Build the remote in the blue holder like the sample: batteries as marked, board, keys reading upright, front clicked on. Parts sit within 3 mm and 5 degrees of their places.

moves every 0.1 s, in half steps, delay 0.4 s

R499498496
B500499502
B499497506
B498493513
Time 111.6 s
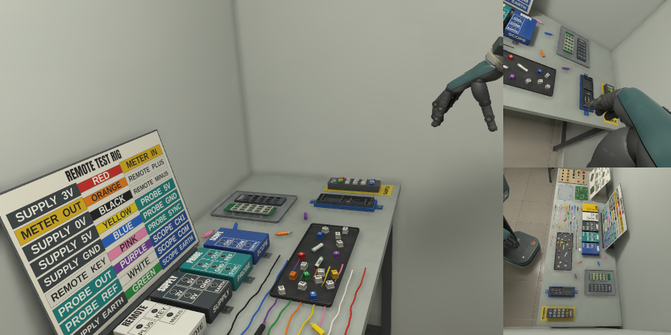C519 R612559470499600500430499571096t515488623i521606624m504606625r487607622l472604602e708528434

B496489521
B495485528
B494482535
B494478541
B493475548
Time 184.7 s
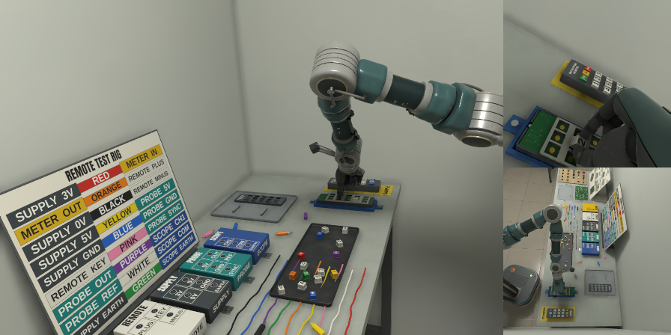C519 R561630552485598514545494589002t515534624i516556625m507545563r490543556l478541551e544524470

R498502501493500490500
R498502504489500481500
R500502503491500484500
hold
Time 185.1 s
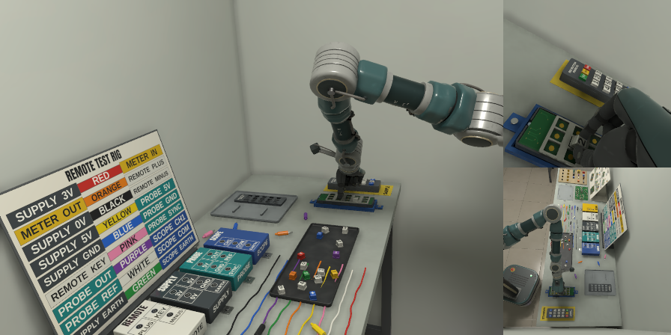C519 R561631552484598514545494589002t515534624i516556625m507545563r490543556l478541551e544525469

hold
Rt500508497i501491497
Rt500503499i500497499
Rt500499500i500501500
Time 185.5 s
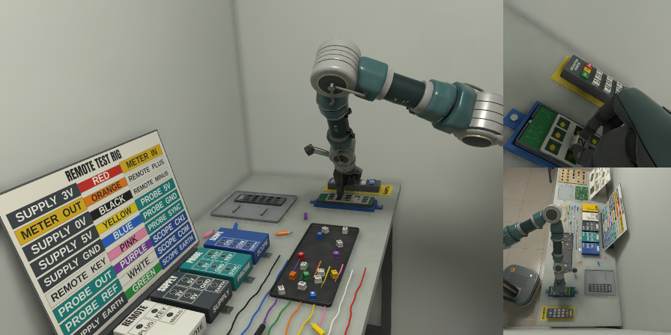C519 R561631552493599509544495590002t515534624i516556625m507545563r490543556l478541551e544523471

Ri500501500
Rt500497500i500501499
R503500500t500496500i500501499
Rt500493501i499505500m500500502r500499501l500499501
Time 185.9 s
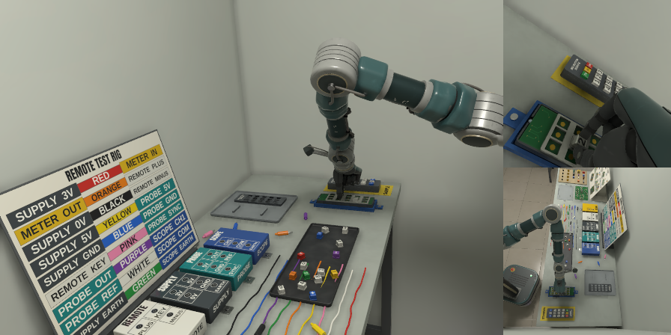C519 R561631552494599508544495590002t515534624i516557626m507545563r490543556l478541551e544523471

Rt500493501i499506500m500501504r500500503l501498503
R503498500t500492501m500499505r500499505l501498505
R502490499i500502500m499498507r500499503
R502476499500504500500t499494501m499498506r500498506
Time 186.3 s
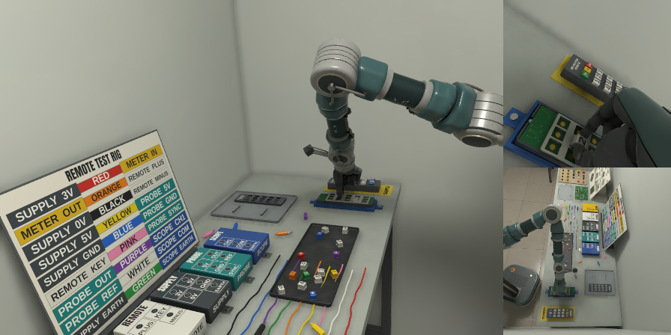C519 R561631552494599508544495590004t515533623i516559625m507545563r490543556l478541551e544523472

R499464491500514500500t500499500m500499505l500500502
R494458477497526500500t500504500i500499500m500500502r500499504
R482462444497536500500m500500502r500500502l500500502
R470468413497544500500
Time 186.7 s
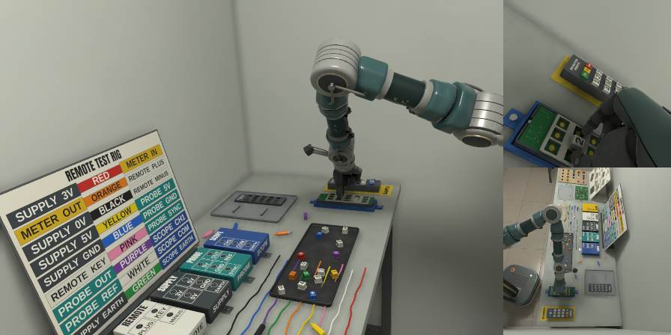C519 R561631552494599508544495590014t515526624i515565625m507544569r490542560l479539555e545522471

R462478385497548500500r500500501l500500502
R455486369494550499500
R454492361494550499500
R453496359494550499500
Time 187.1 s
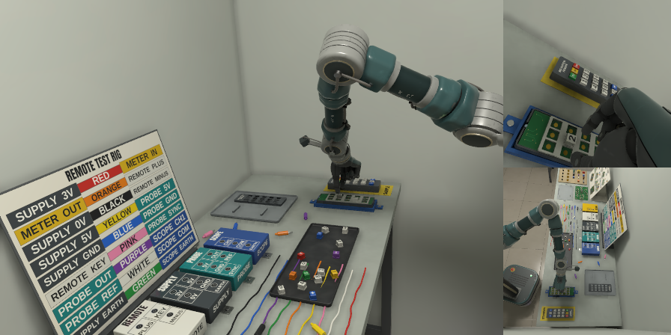C519 R559623547495600508557496582012t515527624i515565625m506543573r490540565l478539558e548516466

R453498359496550501500
R453502359494550502500
R453506359494550502500
R454510361494550502500
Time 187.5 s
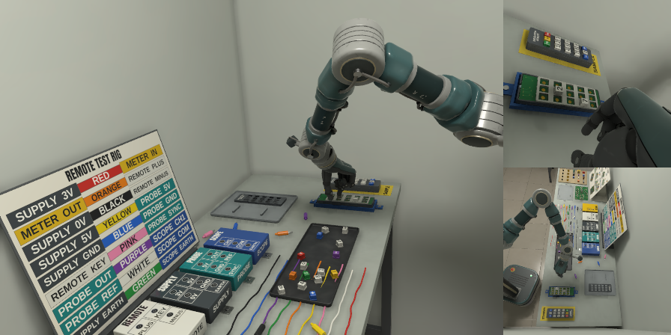C519 R550620522499600507581497558011t515528624i515565625m506543574r490540566l478539559e552515447

R452512362494550502500
R455516365494550502500
R459522377494550502500
R467526396495548504500
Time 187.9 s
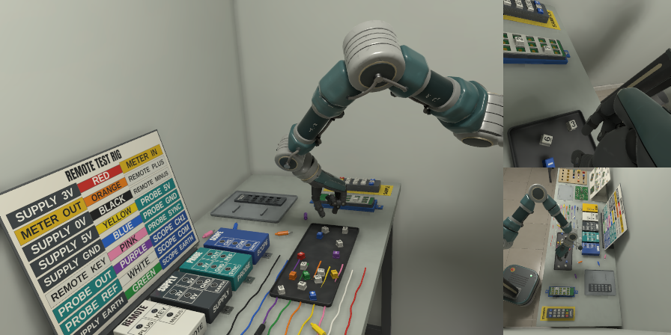C519 R540620494500600505596498528011t515528624i515565625m506543574r490540566l478539560e555516436

R477532428495540504500
R487534455495530504500
R494524482497518502500
R499510496
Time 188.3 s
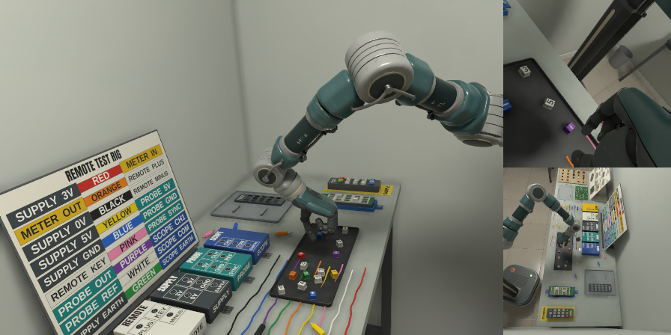C519 R531623468501600502600499494011t515528624i515565625m506543574r490540566l478539560e555521430

hold
hold
hold
R508508487
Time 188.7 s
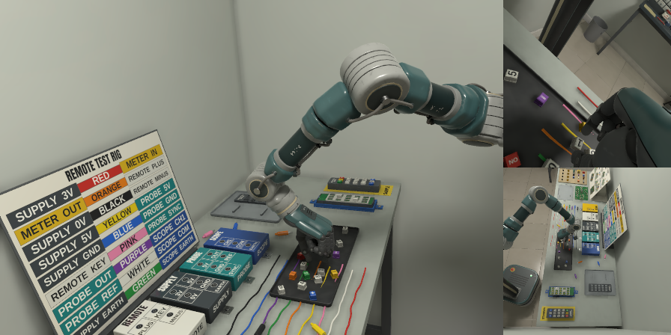C519 R527629457501600500596500473011t515528624i515565625m506543574r490540566l478539560e553525430

R512516476
R512522479
R506522491498498501500e496524488
R503520500e495530486
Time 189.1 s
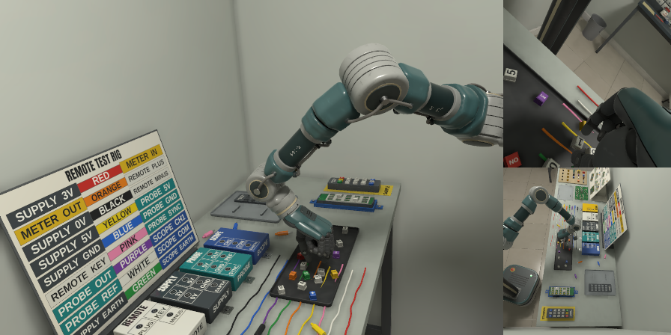C519 R527629457500600500596500472011t515528624i515565625m506543574r490540566l478539560e553525431

R503516500e496526488
R503508500e496516495
hold
hold
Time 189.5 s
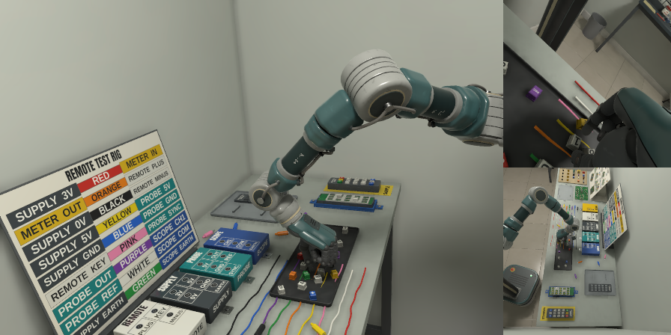C519 R528633453500600499596500473011t515528624i515565625m506543574r490540566l478539560e553528428

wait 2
Rt500503500i500497500
R503500500t500505500i500495500
Ri500495500
Rt500505500i501495500
Rt500502500
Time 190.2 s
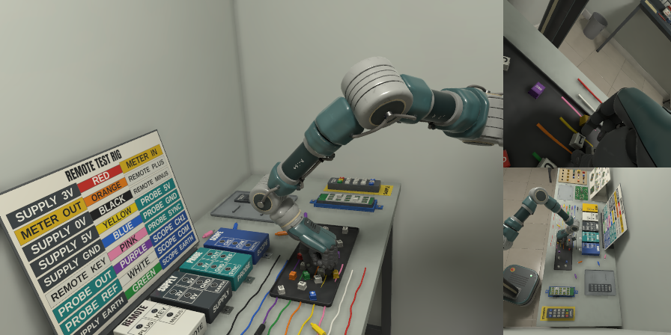C519 R528635453500600499596500473011t515528624i515565625m506543574r490540566l478539560e553531426

Rt500504498i501495498r500500499
Rt500509497i501491497m500500497r500500497l501501498
Rt501513495i502488495
R503496500t501513496m500500497r500500497l501501497
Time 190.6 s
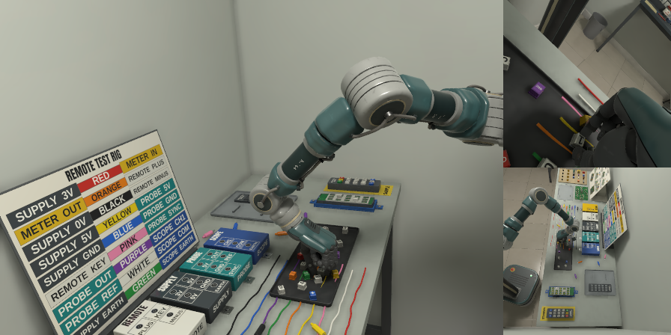C519 R528635453500600499596500473004t515533625i516560626m506543574r490540566l478539560e553531426

R503484500i502488496m500500497r500500497
R504468502501500502500m500500497r500500497l500500498
R508458519503502500500m500500497r500500497l500500498
R515454541507504500500
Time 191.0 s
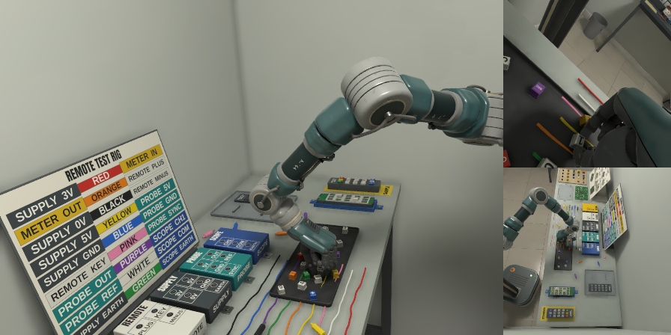C519 R528635453500600499596500473002t515534624i516559625m506543572r490540564l479540558e553531426

R526458580509506499500t502512497m500500497r500501497l500501498
R535464610508508501500
R542472630507508500500m500500497r500501497l500501498
R541478633509506499500
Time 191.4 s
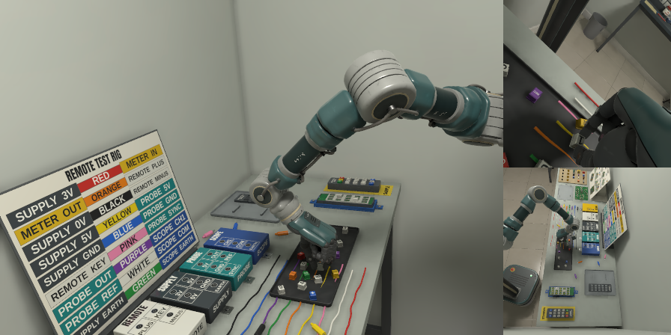C519 R529630454499600500596501473002t515534624i516559625m506543568r490540561l479540555e554527426

R541484633509506499500t502512496m500501498r499501498l500501498e472500560
R543486632510506500500e472504567
R544490633510506500500
R542492634510506500500
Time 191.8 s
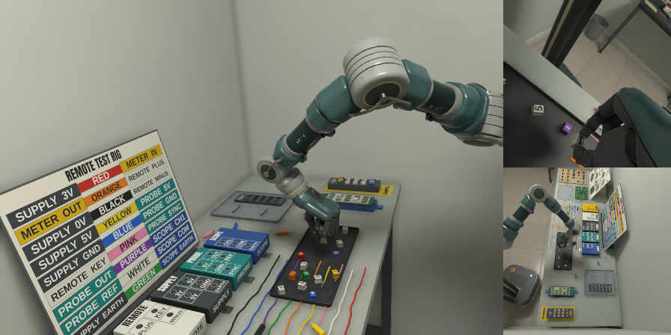C519 R535623474499600505595502468002t515534624i516559625m506543565r490541558l478541553e553523432

R542496634509506499500
R541498633509506499500
R541504633510506500500
R541508628510506500500
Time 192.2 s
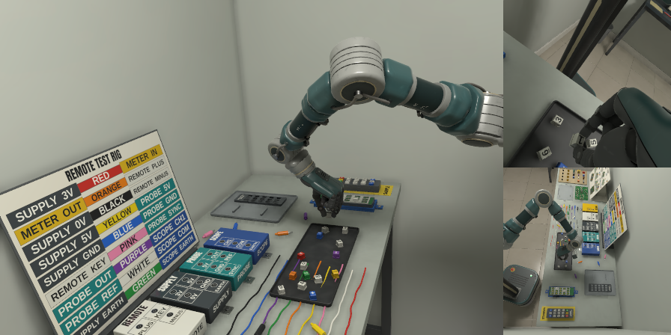C519 R543621501500599511593504464003t515534624i516559625m506544564r490542556l478542551e548523445

R535514608509506499500
R527518579509506499500
R515524546509504499500
R509528523507502500500
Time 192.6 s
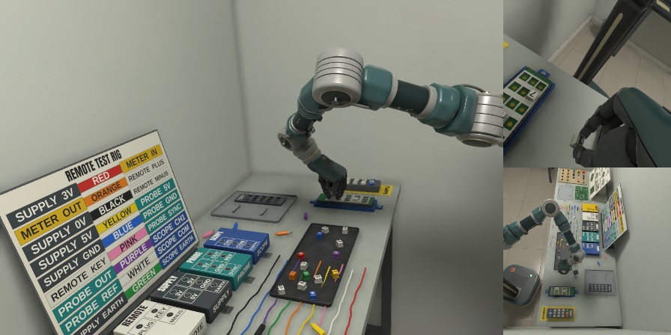C519 R551621528501599516592505460003t516534624i516559625m506544564r490542556l478542551e543528461

R503520508
hold
hold
hold
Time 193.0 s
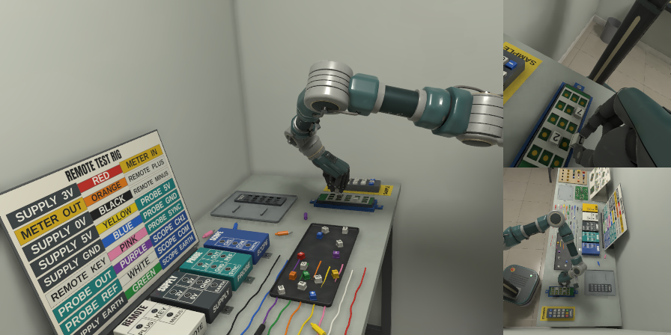C519 R556624545503598521590507457003t516534624i516559625m506544564r490542556l478542551e541534474

R504502499497502500500t503512497i501488496m500501499r500501500
R506504501494502499500
R507510503
R506514501
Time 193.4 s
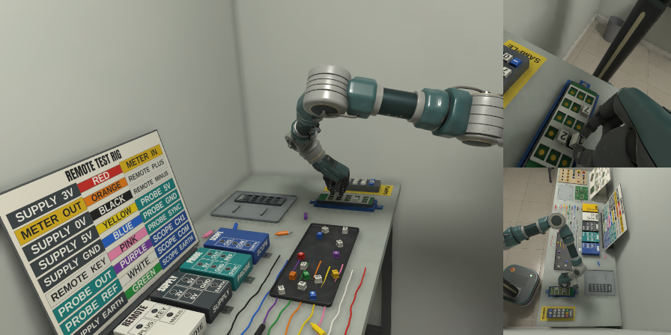C519 R556627546503597523590507457003t516534624i516559625m506544564r490542556l478542551e540536475

R503514498
R502510499
R502506499
R503502498t500511496
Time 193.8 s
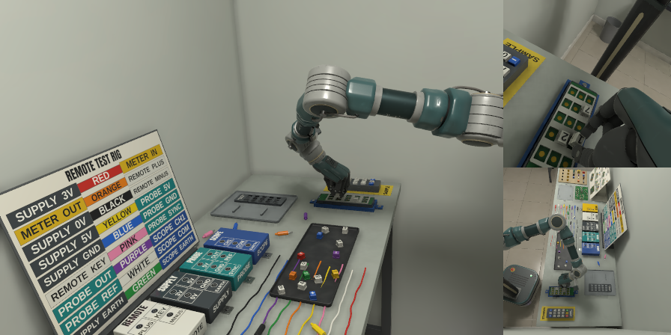C519 R557629547504598521590506456003t517534624i516559625m507545563r490543556l478542551e540536477

R505500496
R506500495
R505502496
R503502498496500501500
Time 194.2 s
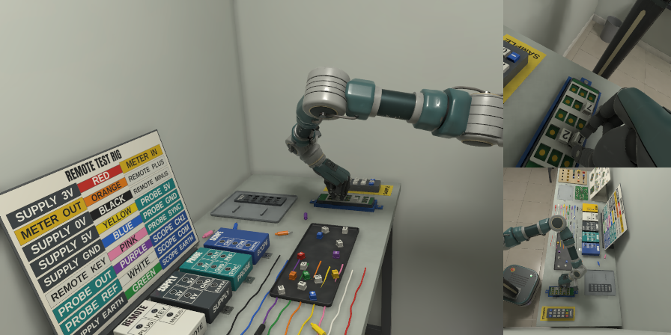C519 R557631546504598521590506456003t517534624i516559625m507545563r490543556l478542551e540537478

R504502502488500504500
R505502506479500505500
R506502505484500504500
R504502502
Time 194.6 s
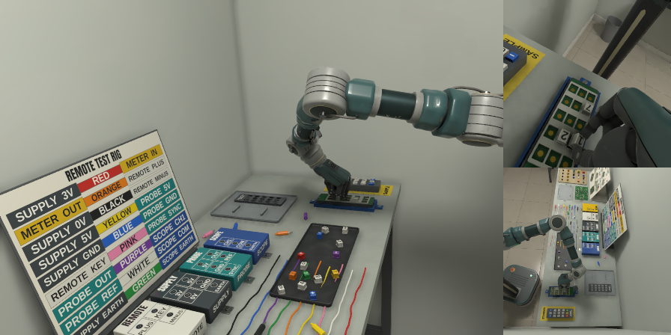C519 R557631546504598521590506456004t516533624i516558625m507545563r490543556l478542551e540537477

R502502499498500501500
hold
hold
Rt501507498i501495498
